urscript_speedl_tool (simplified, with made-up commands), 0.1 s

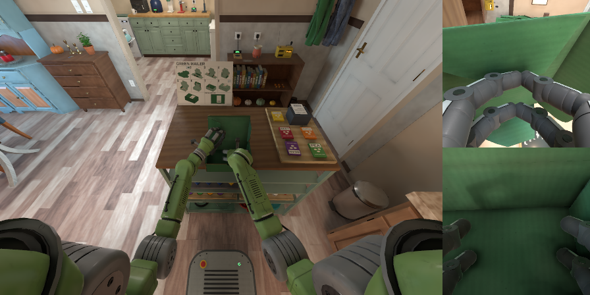R 75 648 493, 1 73 68, 100 0 -2, 88, tips 18 -52 147, 18 52 146, -18 51 147, -18 -52 146. L -2 521 541, 58 -11 80, -6 -99 -8, 0, tips 19 9 144, 18 -1 143, -18 -5 144, -18 5 145. Base. Head 0 50. Camera 1577, 0 77 64, 100 0 0

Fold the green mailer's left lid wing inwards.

right: speedl(in_tool([0.000, 0.000, 0.000, 0.00, 0.00, 0.00]), a=5)
right: rq_move(78)
right: set_thumb([0.000, 0.000, 0.000])
right: set_index([0.000, 0.000, 0.000])
right: set_middle([0.000, 0.016, 0.001])
right: set_ring([0.000, 0.000, 0.000])
left: speedl(in_tool([-0.022, 0.032, -0.170, 0.00, -0.65, -0.08]), a=5)
left: rq_move(102)
left: set_thumb([0.003, 0.298, -0.010])
left: set_index([0.000, -0.369, 0.009])
left: set_middle([0.000, -0.383, 0.000])
left: set_ring([0.000, 0.412, 0.008])
set_base([0.000, 0.000, 0.00])
set_head([0.00, 0.00])
